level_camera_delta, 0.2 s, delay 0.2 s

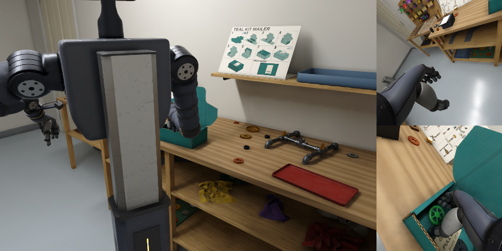R -98 574 1491, 1 100 0, 24 0 97, 66, tips 15 7 124, 21 87 125, 4 88 126, -13 87 122, -27 87 109. L -589 428 1066, 1 100 0, 11 0 -99, 61, tips 15 -9 125, 21 -85 125, 4 -85 125, -13 -86 122, -27 -88 109. Base. Camera 1381, 0 33 94, 100 1 0

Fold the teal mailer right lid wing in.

R500491500500500500501t500499500i500501500m500500499r500501500l500502500 L500500500500500500501t500501500i500500500m500500500r500500500l500501500 B500500500
